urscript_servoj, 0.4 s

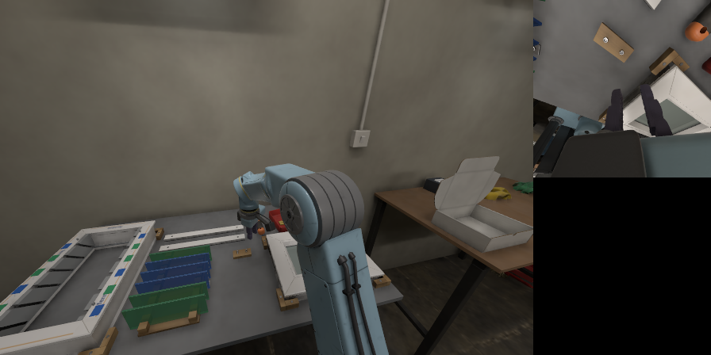R joints -12 21 1 95 -21 75 -57, 538 112 112, 0 0 -100, 76 -65 0, 24. Torso joints 354. Camera 30 165 557, 90 -20 -40, -22 -98 0
servoj([-0.2176, 0.3676, 0.0166, 1.6537, -0.3748, 1.3157, -0.9992])
rq_move(170)
set_torso([0.354])

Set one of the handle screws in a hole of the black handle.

servoj([-0.2495, 0.4590, 0.0170, 1.6610, -0.3269, 1.1915, -0.8688])
rq_move(173)
